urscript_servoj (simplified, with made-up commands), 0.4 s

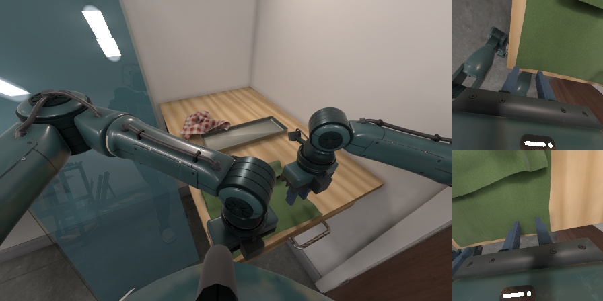R joints 71 53 -72 125 82 -98 48, 363 -192 861, 0 0 -100, 38 -92 0, 31. L joints 91 6 -96 122 88 -85 137, 248 -34 857, 0 1 -100, 37 -93 -1, 36. Torso joints 315. Base. Head -2 42. Camera 113 -3 1250, 74 -3 -67, -4 -100 0
right: servoj([1.2357, 0.9219, -1.2642, 2.1886, 1.4261, -1.7165, 0.8326])
right: rq_move(184)
left: servoj([1.5924, 0.1075, -1.6748, 2.1263, 1.5407, -1.4766, 2.3992])
left: rq_move(172)
set_torso([0.315])
set_base([0.000, 0.000, 0.0000])
set_head([-0.0351, 0.7314])

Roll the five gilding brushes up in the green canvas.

right: servoj([1.1743, 1.1129, -1.2557, 2.3247, 1.4115, -1.6578, 0.7848])
right: rq_move(175)
left: servoj([1.5881, 0.0938, -1.7083, 2.1266, 1.5195, -1.4490, 2.4147])
set_base([0.000, 0.000, -0.0001])
